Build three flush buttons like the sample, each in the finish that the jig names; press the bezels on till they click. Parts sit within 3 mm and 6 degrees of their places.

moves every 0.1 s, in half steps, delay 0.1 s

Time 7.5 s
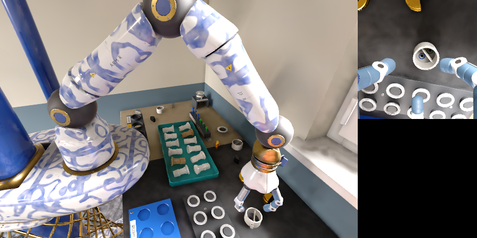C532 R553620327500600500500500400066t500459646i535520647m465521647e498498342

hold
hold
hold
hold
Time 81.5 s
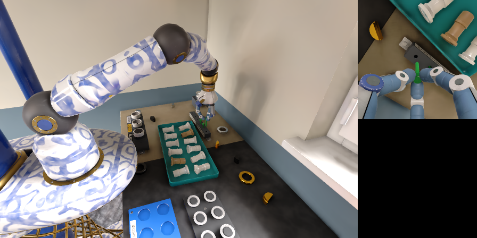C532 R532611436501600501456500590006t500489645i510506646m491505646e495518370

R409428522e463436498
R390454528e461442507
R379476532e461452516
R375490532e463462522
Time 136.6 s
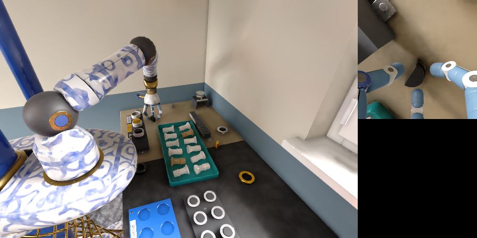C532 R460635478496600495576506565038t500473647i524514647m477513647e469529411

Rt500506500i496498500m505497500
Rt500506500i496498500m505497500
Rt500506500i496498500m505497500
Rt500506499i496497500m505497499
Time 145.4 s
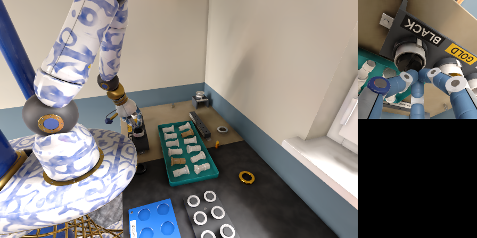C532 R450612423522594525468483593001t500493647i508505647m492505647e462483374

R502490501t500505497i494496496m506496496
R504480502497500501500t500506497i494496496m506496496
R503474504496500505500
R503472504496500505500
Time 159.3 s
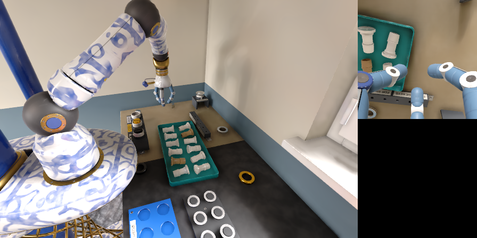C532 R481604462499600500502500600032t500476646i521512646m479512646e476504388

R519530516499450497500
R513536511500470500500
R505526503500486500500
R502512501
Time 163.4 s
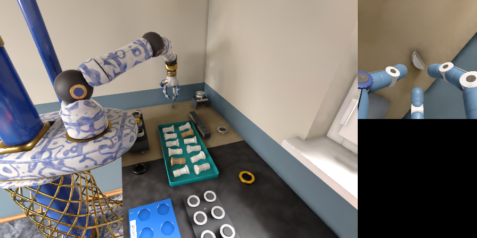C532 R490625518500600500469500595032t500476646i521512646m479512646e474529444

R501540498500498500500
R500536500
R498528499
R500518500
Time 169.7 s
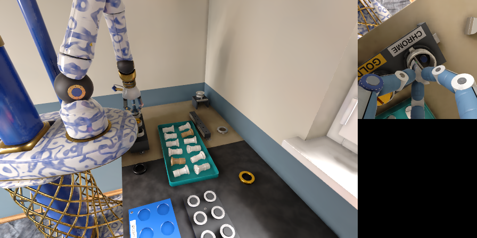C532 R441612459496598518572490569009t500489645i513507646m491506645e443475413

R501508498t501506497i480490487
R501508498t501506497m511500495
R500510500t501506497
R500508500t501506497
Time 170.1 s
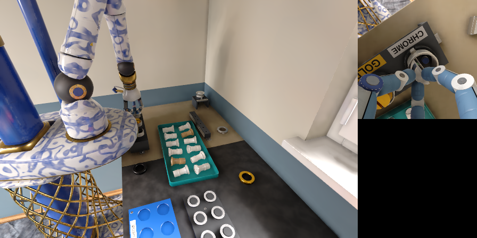C532 R441614458496598518572490569009t500489645i513507646m490506645e443476416

R500506500t501506497i480489487
Rt501506497
Rt501506497
R500500500t501506497
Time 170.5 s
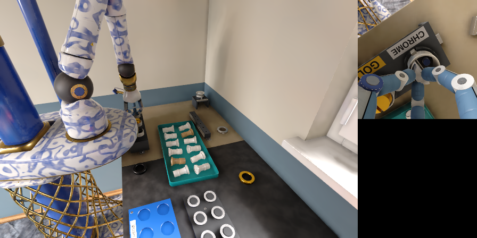C532 R441615458497598518572490569009t500489645i513507646m490506645e443477418

Rt501506497
Rt501506497
Rt501505498i485492491m508499497
Rt500502499i495497497m503500499
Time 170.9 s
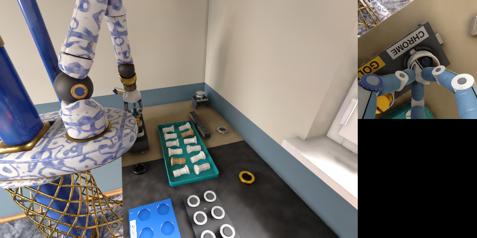C532 R441615458497598518572490569009t500489645i513507646m490506645e442477418

Rt500499500i501500500m499500500
Rt500499500i501501500m499501500
Rt500498500i501501500m498501500
Rt500497500i501501500m498502500
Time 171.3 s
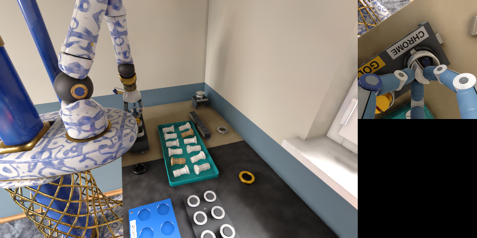C532 R441615458497598518572490569013t500487645i515509647m489507646e442477418

Rt500496500i503502499m497503500
Rt500496500i502501499m496503500
Rt500496501i502501500m496502501
Rt500497501m496501501
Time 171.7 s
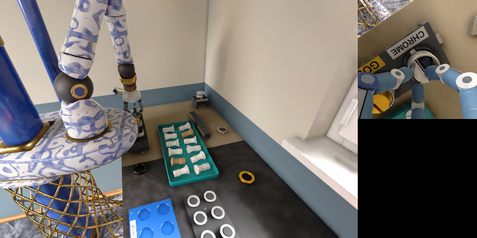C532 R441615458497598518572490569020t500483645i517510646m486509645e442477418

Rt500497501
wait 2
R500482500t500494500i505503500m495503500
R500466504500498500500t500492500i506504500m493504500
R498458526497490496500i506503500
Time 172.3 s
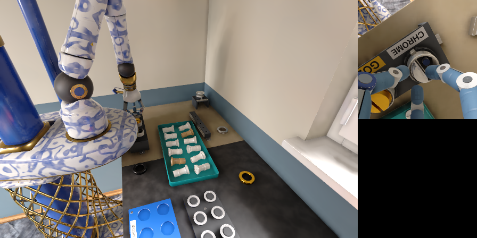C532 R441614459497598518572490569027t500478646i519511646m482510646e443476416

R493458555494482495500t500497500e512502488
R486470587489474495500e525520526
R485486608487466494500e534538563
R482502618487462494500
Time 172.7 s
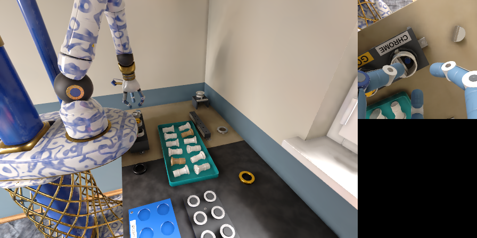C532 R439605470498599513562491578040t500472646i524514646m476514646e445477414

R484516615487464494500
R486542596488472496500
R488564574493478496500
R494568544498486499500
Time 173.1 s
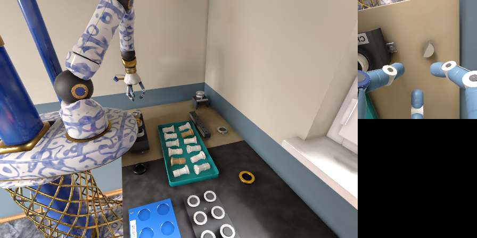C532 R436610493499600502540499592040t500472646i524514647m476514646e452491434

R497558516
R499536502
R501516498501500498500
hold
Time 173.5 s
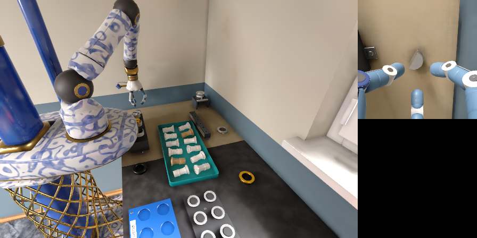C532 R434622499500600500534500594040t500472646i524514647m476514646e453501444

hold
hold
R500500500
R500502500
R499512502500498500500
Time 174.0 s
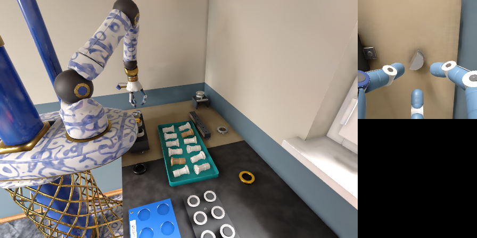C532 R435623499500600500534500594040t500472646i524514647m476514646e452501444

R501524503502496501500
R501536503502496501500
R501542503500496500500
R499536502
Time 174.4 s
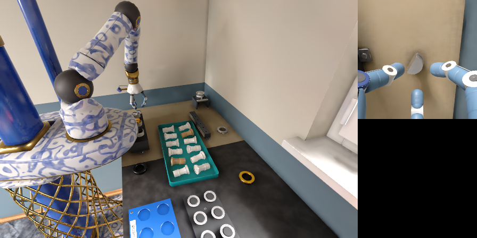C532 R435628499500600500532500595040t500472646i524514647m476514646e453504447

R500526500
R501518498
R500510500
hold
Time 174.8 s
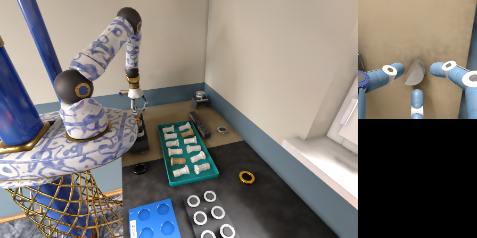C532 R435635499500600500531500595040t500472646i524514647m476514646e453508450

R500500500
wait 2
Rt500505500i496498500m504498500
hold
Rt500505500i496498500m504498500
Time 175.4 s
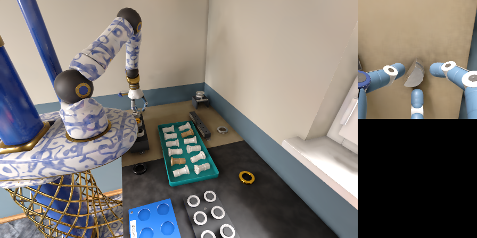C532 R435635499500600500531500595036t500474646i523513647m477513646e452508450

Rt500505500i496498500m504498500
Rt500505500i496498500m504498500
Rt500505500i496498500m504498500
Rt500505500i496497500m504498500
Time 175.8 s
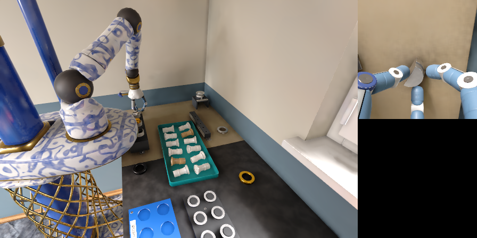C532 R435635499500600500531500595025t500481646i518511647m482511646e452508450

Rt500505500i496497500m504498500
Rt500501500i496497500m504497500
Rt500504498i494497497m505496497
Rt500509495i488493493m511493493
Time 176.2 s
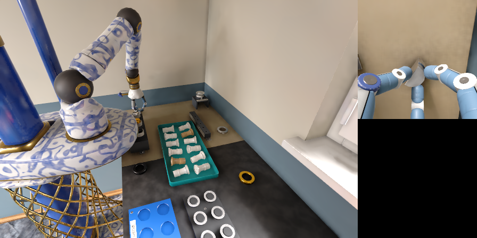C532 R435635499500600500531500595020t500483647i516509647m484509647e452508450

Rt500514493i484491490m516491490
R500492500
R500478500i486491492e508490488
R501458498t500512494
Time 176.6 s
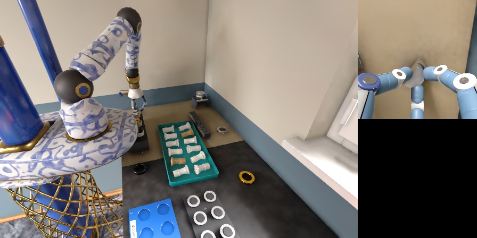C532 R435634499500600500531500595017t500484646i514509646m485509646e452508450

R501438498
R501420494500498500500
R501404485500494500500
R504404464498482499500
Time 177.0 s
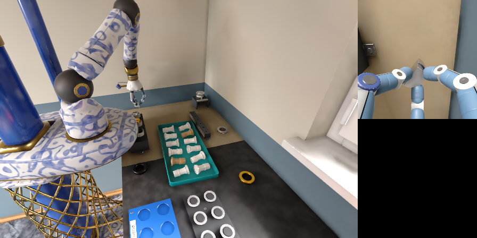C532 R435619499500600501530499595017t500484646i514509646m485509646e453500443

R507420436498468499500
R510446416497458501500
R512474403497452501500e511462423
R511494405497452501500e511472432
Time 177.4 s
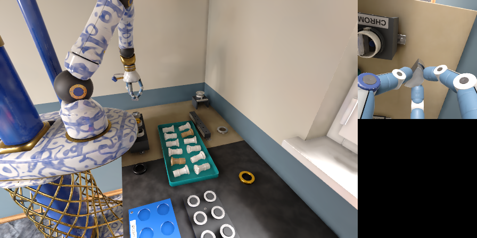C532 R437603484500600501505499600017t500484646i514509646m485509646e453486427

R509506413498456499500e506478443
R508514428498464499500e506488461
R506522452497474501500i486490492m514491492e509498482
R502522472497484501500
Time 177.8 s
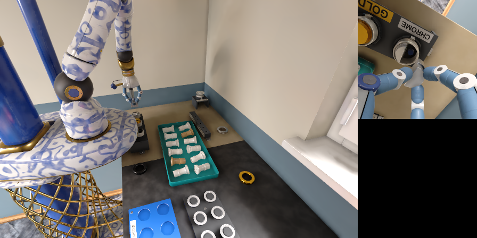C532 R439605467500600501475499597017t500484646i514509646m485509646e454481414

R501514489
R500506496
R500502500
hold
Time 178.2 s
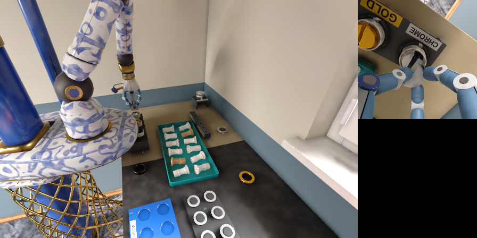C532 R439608465500600500471500596017t500484646i514509646m485509646e455482414

hold
hold
R499504497499496502500
R499508497498490504500
R501512498498490504500
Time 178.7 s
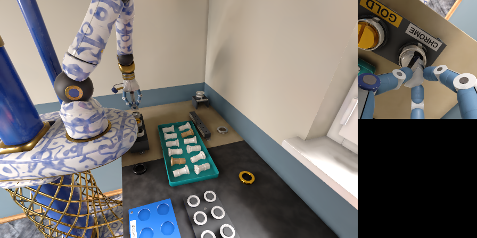C532 R439608465500600500470500595017t500484646i514509646m485509646e456482415

R500512500499494502500
R498512499
R498512499
R500510500i487490492m513490492
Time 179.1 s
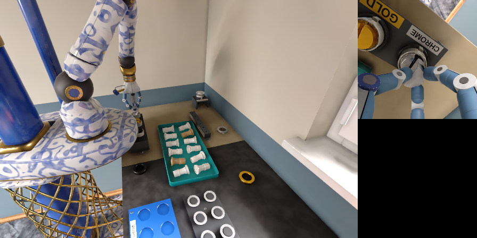C532 R439611464498600499465500594017t500484646i514509646m485509646e458485416

R500510500
R499508502
R499506502
hold
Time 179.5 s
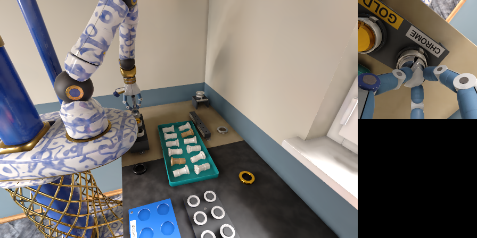C532 R439613464498600499465500594017t500484646i514508646m485508646e458486418

R499502502502498501500
hold
hold
hold
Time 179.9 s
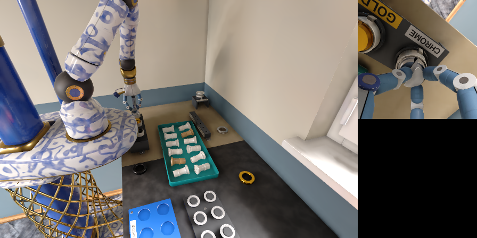C532 R439614465498600499464500593017t500484646i514508646m485508646e459486419

Rt500507497i493495496m507495496
Rt500501500i499500500m501500500
R500500500t500499500i501500500m499500500
Rt500498500i501501500m499501500
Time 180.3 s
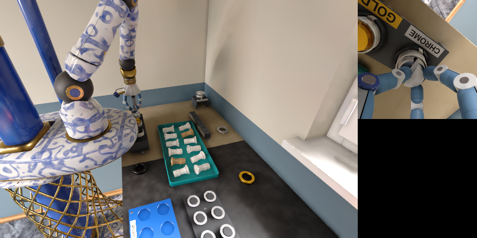C532 R439614465498600499464500593019t500483647i515509646m484509646e459486419

Rt500498499i502501499m498501499
Rt500498500i502501500m498501500
Rt500495500i504502500m496502500
hold
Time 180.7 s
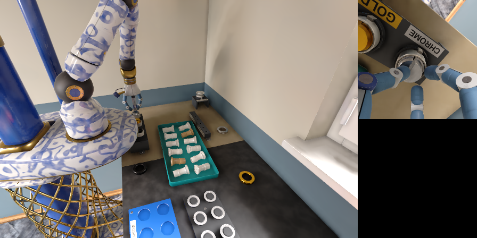C532 R439614465498600500464500593024t500480646i517510646m482510646e459486419

hold
Ri502501500
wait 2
R500482500t500494500i505503500m495504500
R505462498t500489500i510506500m490506500
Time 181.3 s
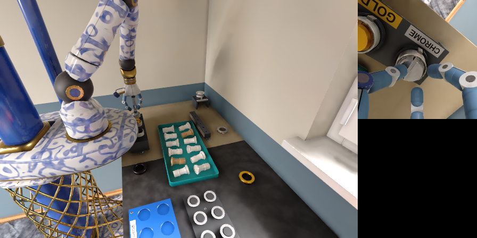C532 R439614465498600500464500593032t500476647i521512646m479511646e459486419

R530450493498498499500t500484500i514508500m486509500
R561450490498492499500t500483500i515509500m484509500
R589462486500488500500
R610478480500486500500e538512441
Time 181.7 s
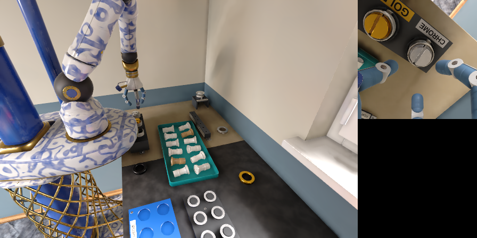C532 R445604464498600499461500592062t500460647i533519646m467519646e458482409

R621488481501486498500i503502500e546522447
R622494482501486498500
R623498480499486497500
R622500480499486497500
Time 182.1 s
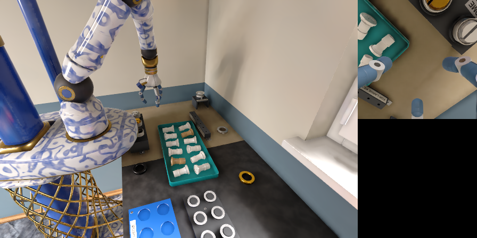C532 R471600460498600500452499588076t500454647i539523646m460523646e468486396

R622498480499484497500
R623498480501484498500
R625500481501486498500e542546474
R623500480500486496500e540550482
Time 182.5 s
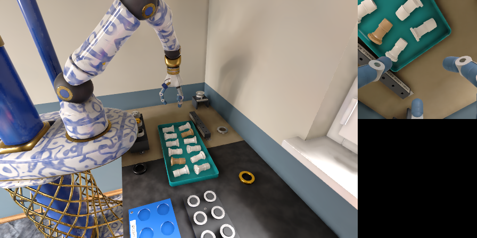C532 R497600455498600500442499581076t500454647i540523646m460523646e477494389

R623500480500486496500
R623500480499486497500
R623504480499484497500
R622510482500484496500
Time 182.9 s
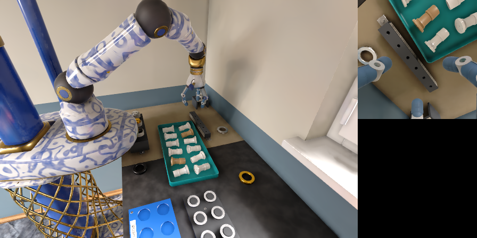C532 R524600451498600500433499574076t500454647i540523646m460523646e485505386

R620526483500486496500
R611546483501488498500
R587572487501490498500e533590528
R559590493500494496500e524584523
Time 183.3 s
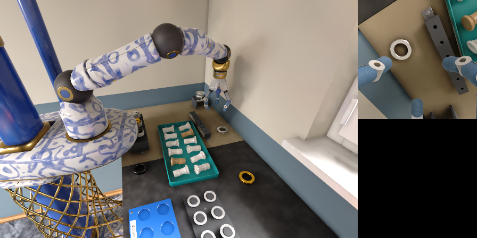C532 R549606446498600500425499566076t500454647i540523646m460523646e493521391

R530584497
R511568501
R501540503
R499516502
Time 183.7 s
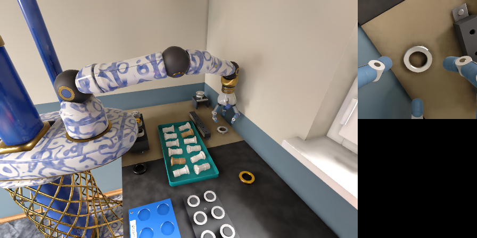C532 R557624445500600500423500564076t500454647i540523646m460523646e497536395

R499506502
hold
R500500500500498500500
R500498500
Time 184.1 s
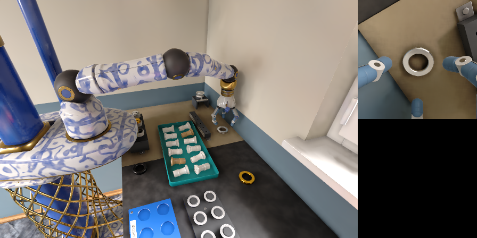C532 R557626445500600500423500564076t500454647i540523646m460523646e497537396

hold
R500502500
R499514502
R497526501
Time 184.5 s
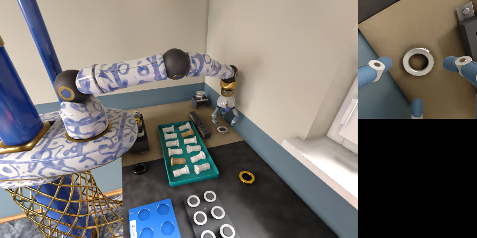C532 R557626445500600500423500564076t500454647i540523646m460523646e497537396

R497538501
R500546500
R500542500
R500528500
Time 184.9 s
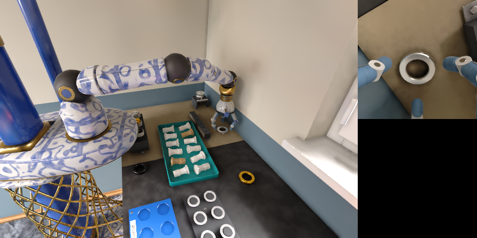C532 R557634445500600500423500564076t500454647i540523646m460523646e498542397

R500518500
R500510500
hold
hold
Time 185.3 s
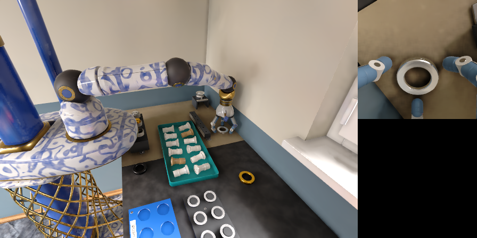C532 R557639445500600500423500564076t500454647i540523646m460523646e498544398

hold
Rt500505500i496497500m504498500
hold
Rt500505500
Rt500505500i496498500m504498500
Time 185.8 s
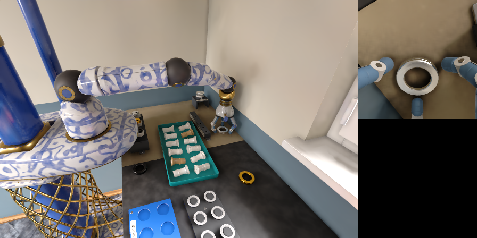C532 R557639445500600500423501564070t500457647i537521646m462522646e498544398

Rt500505500i496498500
Rt500505500i496498500m504498500
Rt500505500i496498500m504498500
Rt500505500i496498500
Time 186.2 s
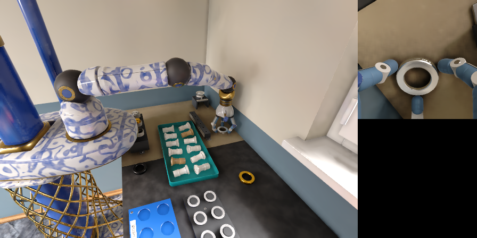C532 R557639445500600500423501564061t500463647i533519646m466520646e498544398

Rt500505500i496498500m504498500
Rt500501500i499500500m500500501
Rt500516494i480488492m520488493
Rt500531485i462478477m538478478
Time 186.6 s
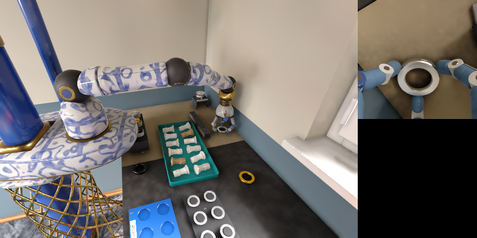C532 R557639445500600500423501564055t500467647i531518647m468519647e498544398

Rt500541475i453472462m548472462
Rt500540476i454473463m547473463
R498494499t500539477i454472464m544474468
R500482500m543474467
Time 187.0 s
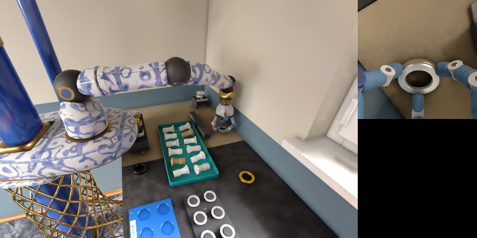C532 R557638445501600500423500564048t500470645i527519645m472517645e498544397

R500452500t500537479i456470465m544474466
R499418497i457468465m545475464
R490398497e491440478
R475386501
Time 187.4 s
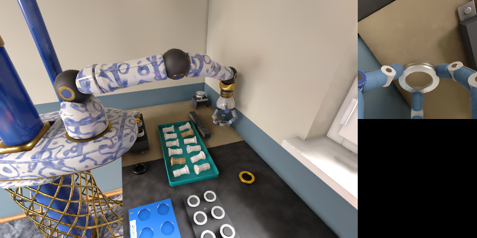C532 R557625445501600500423501564047t500471644i527520645m472516646e497537396

R447396508
R415420514
R390444515
R377468515i458468465m546476464e463426471
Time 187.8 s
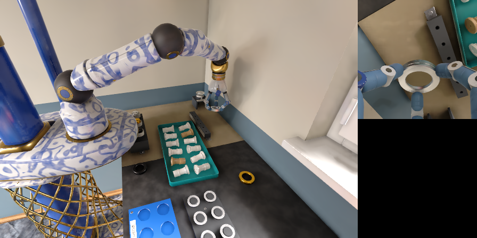C532 R543605448501600500423501564047t500471644i527519645m472516646e492519389

R373486518e466440479
R372496520e466446492
R370500519e466448501
R370502519e465452507
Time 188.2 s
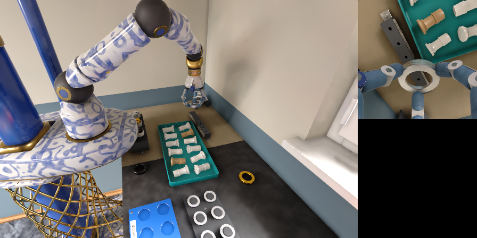C532 R516602451501600500423501564047t500471644i528518645m473517646e484503385

R370502519e464456514
R370502519e463460520
R370502519e464462527
R369502518t500536480i457467465m545476463e464466533
